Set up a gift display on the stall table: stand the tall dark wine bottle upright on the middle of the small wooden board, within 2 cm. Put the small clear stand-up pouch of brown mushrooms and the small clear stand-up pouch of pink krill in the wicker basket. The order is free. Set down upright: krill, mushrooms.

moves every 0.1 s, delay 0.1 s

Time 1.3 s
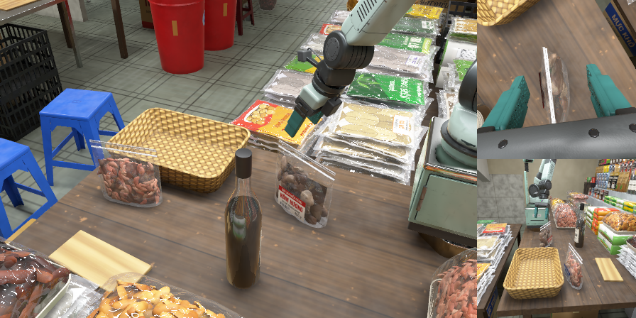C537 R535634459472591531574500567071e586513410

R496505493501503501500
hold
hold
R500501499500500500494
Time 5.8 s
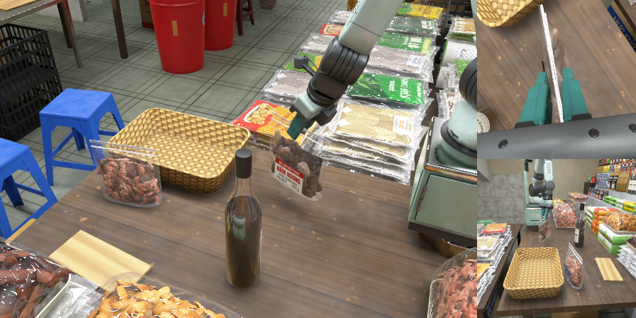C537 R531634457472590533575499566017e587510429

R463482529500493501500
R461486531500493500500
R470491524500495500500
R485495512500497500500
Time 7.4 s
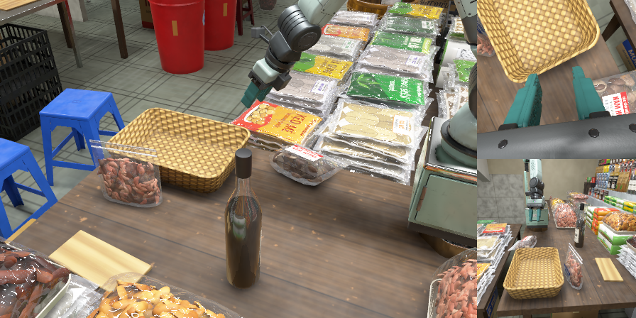C537 R507629483459587527565507576046e582516450

Re505501511
Re505501513
R498504511499499503518
R493510531497497507500
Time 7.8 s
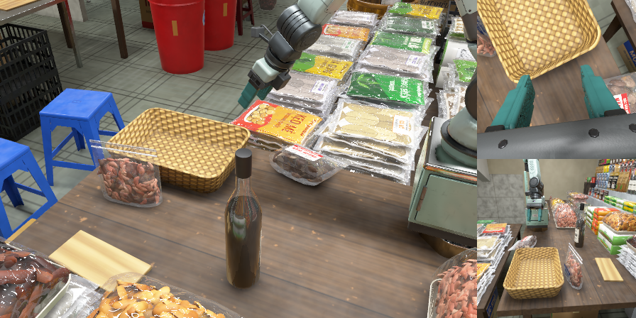C537 R507629483459587527564507576058e584516455

R493516544494496509500e487515519
R500519546492495510500e486518523
R509521543490494509500e493520532
R518523539488493507500e501522541
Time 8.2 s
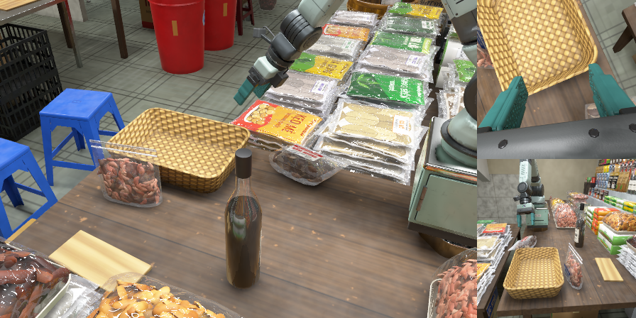C537 R506635499447583517558521578076e579522464

R527525533487493505500
R535525526485493504500
R541524519484494503500
R546523513483494501500
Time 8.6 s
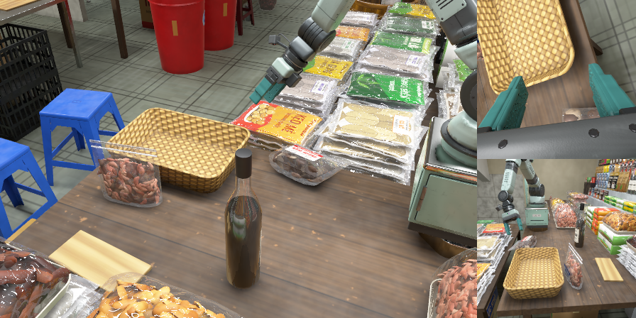C537 R517646514440580495548541578076e581531481

R549521507483494499500
R550519503482495499500
R551516499482495498500
R553514496483495497500
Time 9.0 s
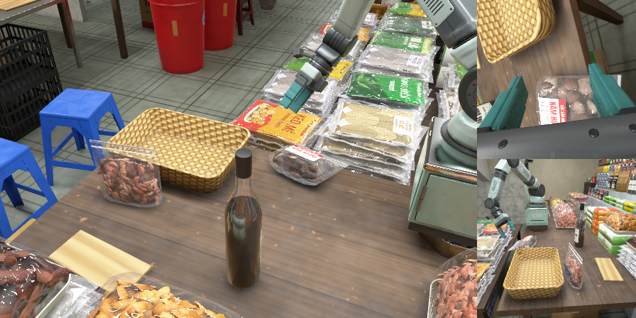C537 R538655517441575470542560568076e586541495

R551514494483496497500
R543516493485496498500e515525523
R532522492487497499500
R519529491489497500500
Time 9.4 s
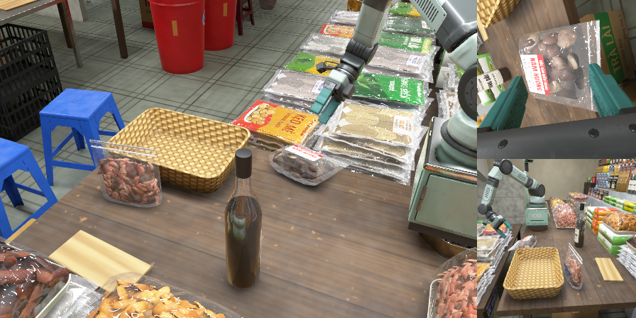C537 R559661515447567448540574554076e593551505

R507533491492498501500
R499533492495498501500
R497527494497499501500
R497518497498499501500
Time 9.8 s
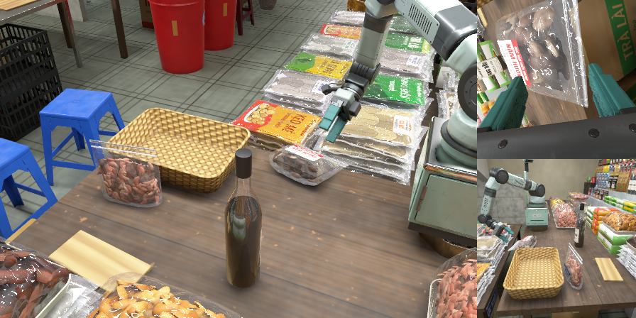C537 R564675511448559438538581545076e594566512

R498510498
R499504499
hold
hold
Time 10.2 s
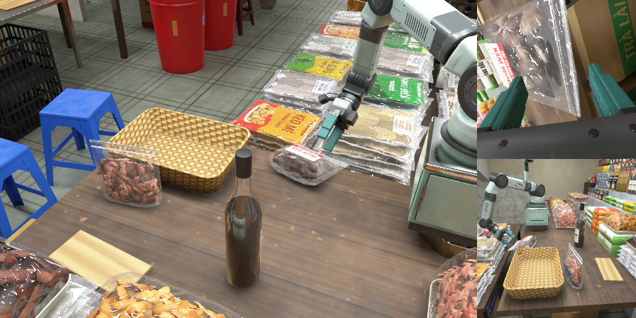C537 R563680510448557437536582544076e593572514

hold
R499501498
R496504496
R493507492
R490510488
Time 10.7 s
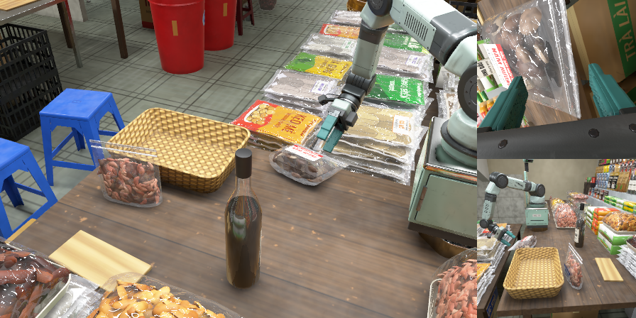C537 R562681509448557437536582544076e593572514

R489510486
R489507487
R492498490
R494490492501500499496
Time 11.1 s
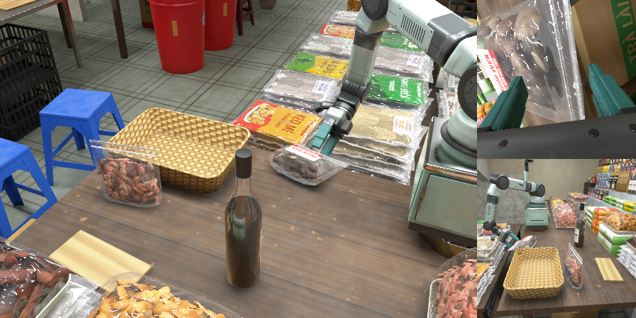C537 R558685504448557437536582544076e590574513

R496482495502500499500e500479494
R496477496502500498492
R496475496502500498500
R495476494503500498497
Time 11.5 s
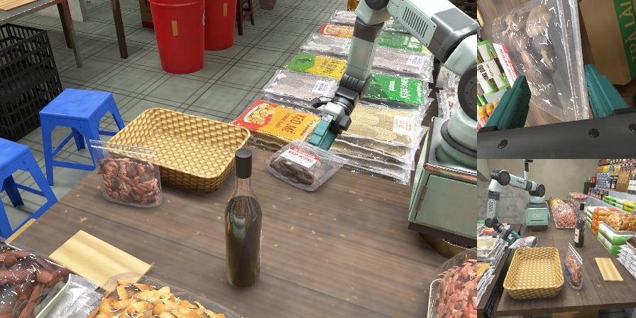C537 R556678501449560438538580546068e589566510

R495478493504501498500
R494480493505502498500
R493482493506503499500
R493485494506504499497
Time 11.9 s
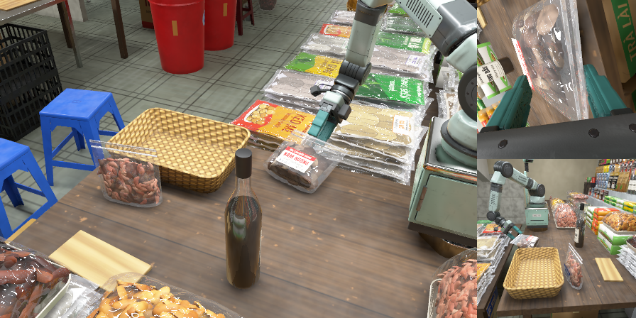C537 R553668498450565443541576550065e587553504

R495489495504504500500
R497494497503502500500
R499497499
R499498499500500500500
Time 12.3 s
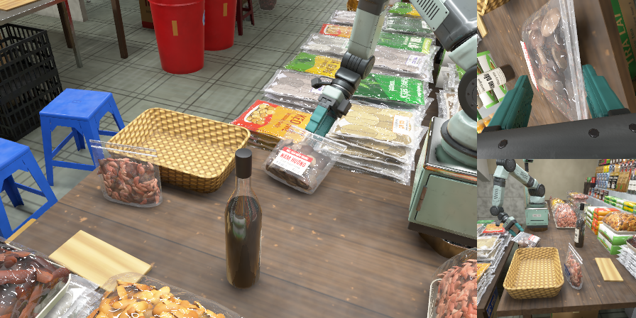C537 R551663496448569450544572554062e587546499

hold
R500500500
hold
R500500500
R498498498
R496495495500501500500
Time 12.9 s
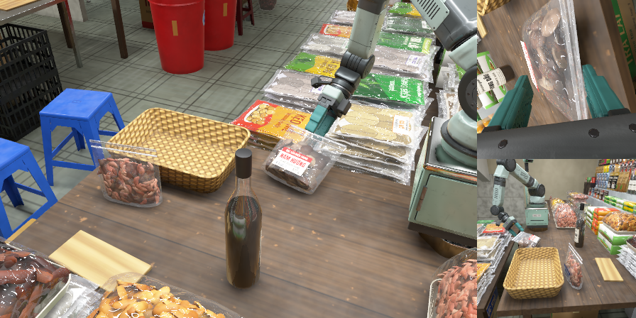C537 R551663496448569450544572554062e587545499

R492491492501501501500
R490488489502502501497
R488486487503503502497
R487485485505504502500e505480486
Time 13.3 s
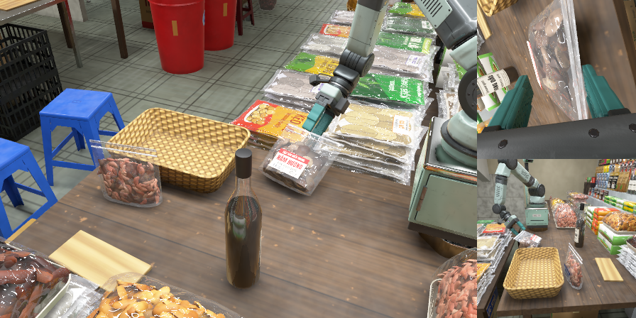C537 R548660493446570453545571554060e587541495

R487486486507505501500
R488488487509505500500
R489491488510505498500
R490493490511504497500
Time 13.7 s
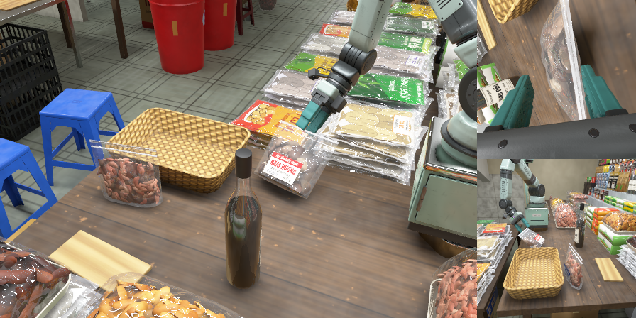C537 R542654487442573464547566558059e588532488

R490494490512504497500
R490495489512504498497
R491496490511503498497
R490497490511503497500
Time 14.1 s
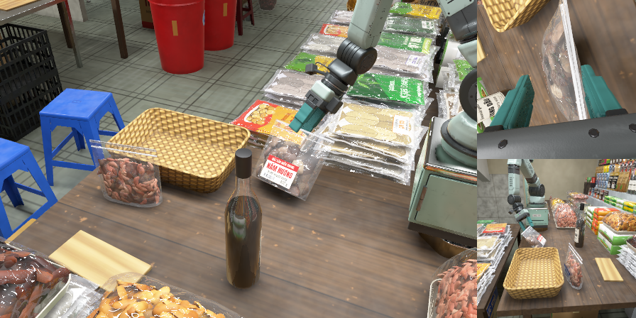C537 R538651482443580481554553565059e587525478

R490498489512503497500
R490498489512503497500
R490498489512502498500
R490499490511502498500
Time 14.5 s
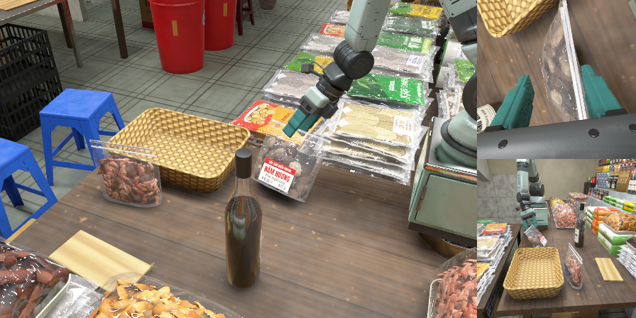C537 R534650478447585498559539571059e581521465

R491501491511502498500
R492502492511502498500
R493503492511502497500e479505455
R493503492511501497500e479508449
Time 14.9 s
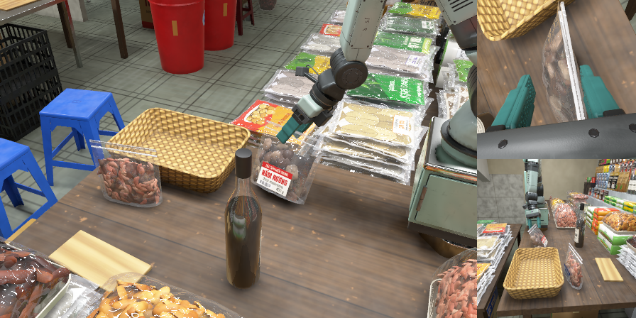C537 R530650474450585513561525575056e572521449

R492503492511501497500e480511445
R493503493511501497500e481516439
R494503493510501497497e484521436
R494503494509500498500e488521445
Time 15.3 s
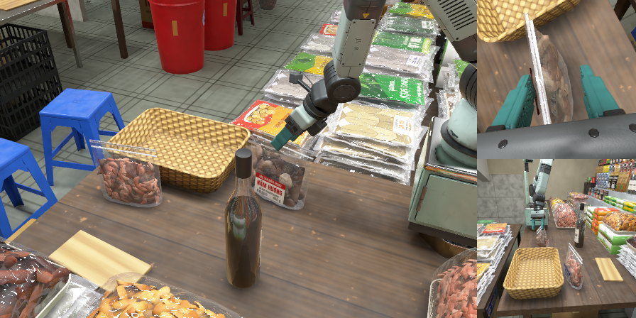C537 R527651470454584528563509577057e564526425

R496503496507500499500e493517461
R498502498504501499500e496511476
hold
hold
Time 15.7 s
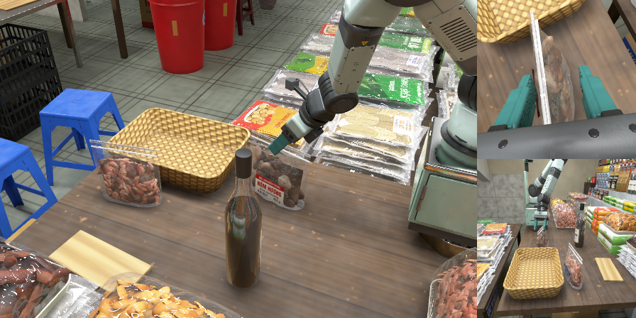C537 R525652468456582536564501577053e560533408

hold
hold
R499502497
R497504494500501500497
R496505493
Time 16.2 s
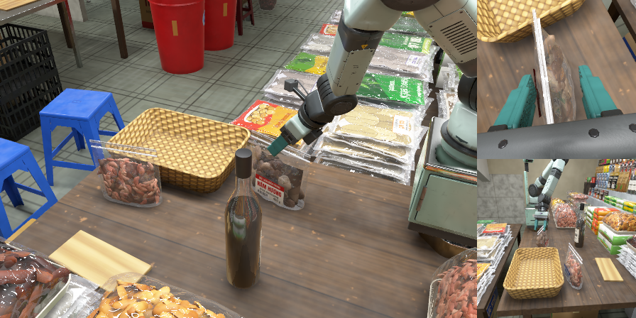C537 R524653467456582537564500577053e560533407

R496505494500501500500
R498503496
hold
hold
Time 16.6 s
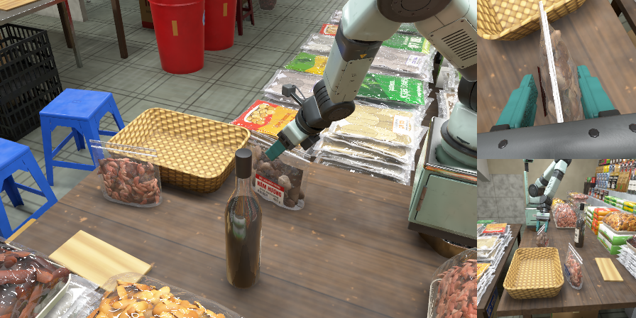C537 R523654465457582537565500576050e559536403

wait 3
R500500500500500500460
R500500500500500500460
R500500500500500500460
hold
R500500500500500500465
hold
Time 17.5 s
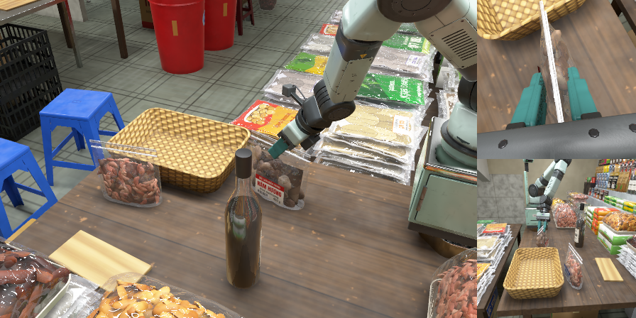C537 R523654465457582537565500576028e559536403

hold
hold
hold
hold
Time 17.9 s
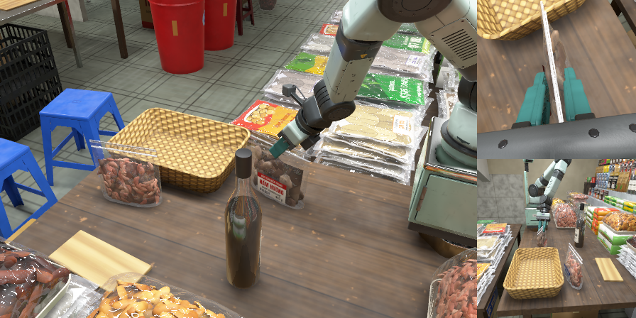C537 R523654465457582537565500576021e559536403

R499494500e504499492
R499486500e510493491
R500474500e520482495
R501466500e528474498
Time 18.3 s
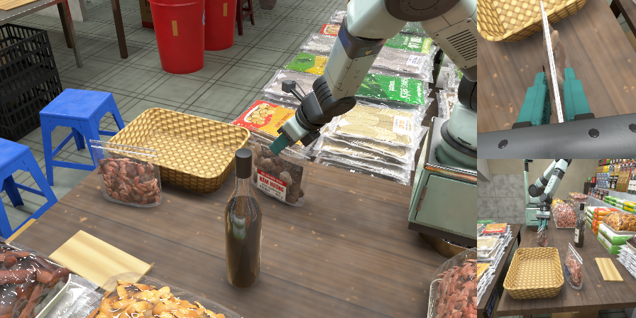C537 R523650465457582537565500576021e561535401

R500470500e525478499
R499479500e517487499
R499489500e508495498
Re502499499
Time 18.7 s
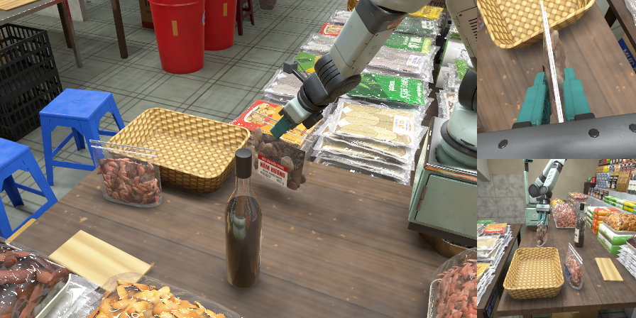C537 R523640465457582537565500576021e571526400

hold
hold
R500495500
R499489501
R494481504
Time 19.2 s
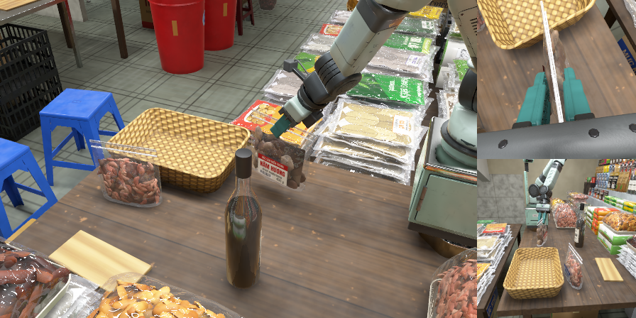C537 R523639465457582537565500576021e572525400

R489475508500499501500
R482472513500497501500
R476472518500496500500
R473479521500497500500
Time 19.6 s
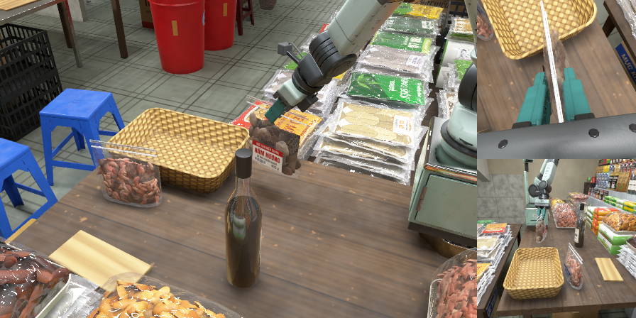C537 R518629469456582536564500577021e579517411

R473486521500497501500
R473491521500496501500
R470494522500496501500
R468496524500495501500
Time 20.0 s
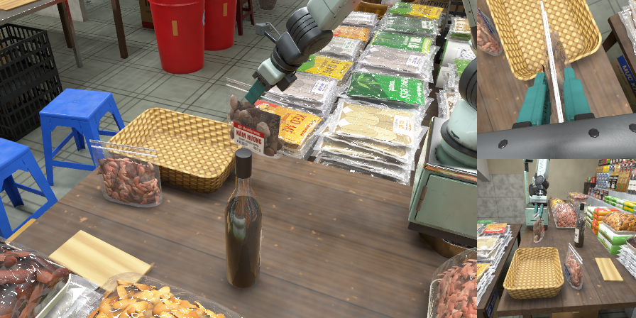C537 R507623478454582534560500580021e580514430

R466497527500495501500
R461497531500495501500
R458499532499494501500
R457500533499494501500
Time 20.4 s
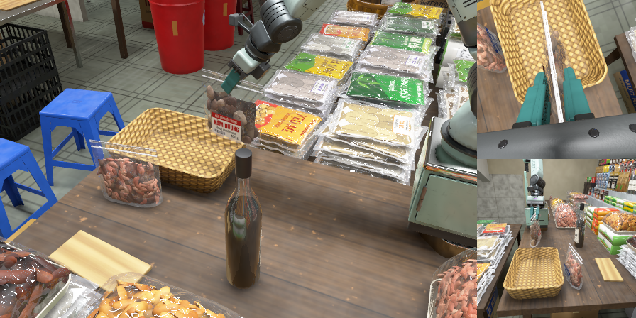C537 R491622490452582531554499584021e576519451

R459503531500495501500
R461509529500495501500
R465517526500495500500
R472525521500496501500
